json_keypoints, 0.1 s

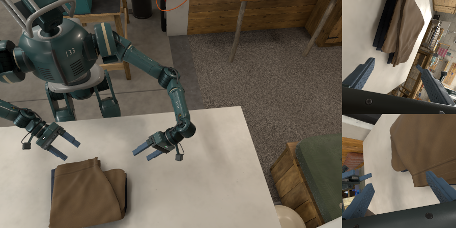R 460 -26 170, 55 60 -58, -1 -69 -72, 96. L 554 250 157, 4 -86 -51, 4 -51 86, 87. Base. Camera 1024 226 1086, -55 17 -82, 29 96 0
{"right": {"points": [393.5, -97.3, 239.4, 460.4, 14.6, 211.6, 459.2, -66.1, 127.6]}, "left": {"points": [548.7, 352.8, 217.9, 556.1, 222.5, 202.7, 551.9, 276.9, 110.7]}, "base": [0.0, 0.0, 0.000]}

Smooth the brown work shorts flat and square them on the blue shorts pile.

{"right": {"points": [378.9, -99.5, 254.8, 450.6, 7.7, 217.6, 452.0, -86.8, 142.9]}, "left": {"points": [538.6, 359.0, 234.2, 547.0, 228.8, 214.2, 541.9, 288.9, 122.3]}, "base": [0.0, 0.1, 0.000]}
